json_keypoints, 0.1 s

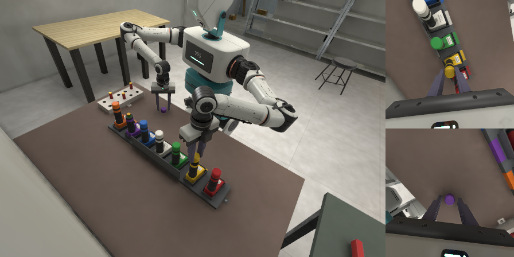R 300 -84 26, 0 0 -100, 86 -51 0, 50. L 459 382 182, -1 0 -100, -100 3 1, 32. Base. Camera 779 674 747, -50 -51 -70, -77 63 9
{"right": {"points": [300.8, -83.4, 146.1, 270.1, -65.5, 26.2, 330.5, -101.7, 26.0]}, "left": {"points": [459.6, 381.8, 301.5, 432.4, 383.0, 181.7, 484.7, 381.7, 181.3]}, "base": [0.0, 0.0, 0.000]}

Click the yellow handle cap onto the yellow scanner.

{"right": {"points": [300.5, -83.7, 139.4, 270.0, -65.5, 19.5, 330.5, -101.7, 19.3]}, "left": {"points": [459.5, 381.8, 290.3, 448.6, 382.7, 170.4, 468.6, 382.2, 170.3]}}
